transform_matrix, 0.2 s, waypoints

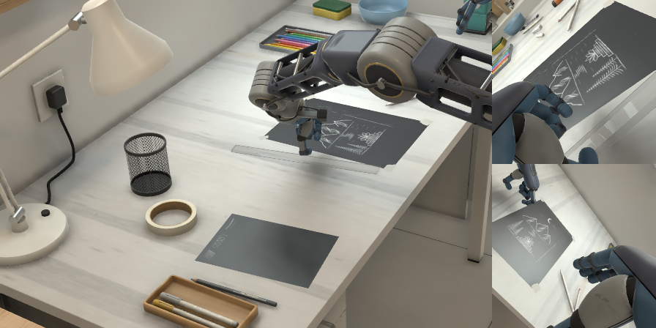R 548 -286 242, 0 0 -100, 100 0 0, 81, tips 13 -10 103, 18 89 104, 3 90 105, -11 90 102. L 816 -83 29, -14 -2 -99, -17 99 0, 26, tips 12 -13 91, 13 -67 91, 5 -37 63, -8 -34 55. Camera 126 1160 876, 48 -70 -52, -85 -53 -7
right matrix: 0.001 1.000 -0.003 0.548 1.000 -0.001 0.000 -0.286 0.000 -0.003 -1.000 0.242; gripper: 0.081; thumb: 0.013 -0.010 0.103; index: 0.018 0.089 0.104; middle: 0.003 0.090 0.105; ring: -0.011 0.090 0.102
left matrix: -0.977 -0.166 -0.137 0.816 -0.165 0.986 -0.021 -0.083 0.139 0.002 -0.990 0.029; gripper: 0.026; thumb: 0.012 -0.013 0.091; index: 0.013 -0.067 0.091; middle: 0.005 -0.037 0.063; ring: -0.008 -0.034 0.055

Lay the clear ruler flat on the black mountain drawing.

right matrix: 0.001 1.000 -0.002 0.548 1.000 -0.001 0.000 -0.286 0.000 -0.002 -1.000 0.242
left matrix: -0.978 -0.157 -0.140 0.831 -0.155 0.988 -0.028 -0.080 0.143 -0.005 -0.990 0.014; gripper: 0.024; thumb: 0.012 -0.015 0.091; index: 0.013 -0.065 0.091; middle: 0.005 -0.037 0.062; ring: -0.009 -0.034 0.055
